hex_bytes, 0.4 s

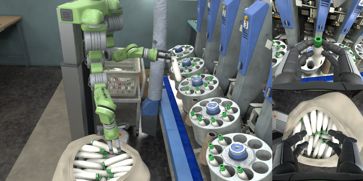R -80 811 833, 13 98 12, 20 10 -97, 57, tips 19 -37 146, 18 37 147, -18 37 147, -18 -36 147. L 245 510 1314, 99 7 -13, -12 -11 -99, 13, tips 19 14 145, 18 -14 144, -18 -18 146, -18 18 146. Base. Camera 1566, 2 50 87, 100 -3 0

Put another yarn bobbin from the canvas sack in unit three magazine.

7CF6D07256CC65F9D38A080080080080080080080080080080080080088F4D09639B27E492EFFF800800800800800800800800800800800800800800800
